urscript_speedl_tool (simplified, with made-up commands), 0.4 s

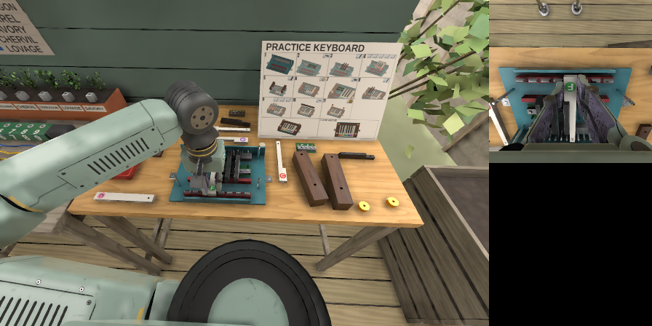R -87 441 275, 0 100 1, -100 0 4, 22. Base. Camera 496, 0 78 62, 100 0 0

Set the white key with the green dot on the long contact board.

speedl(in_tool([0.000, 0.000, 0.012, 0.00, 0.00, 0.00]), a=5)
rq_move(255)
set_base([0.000, 0.000, 0.000])
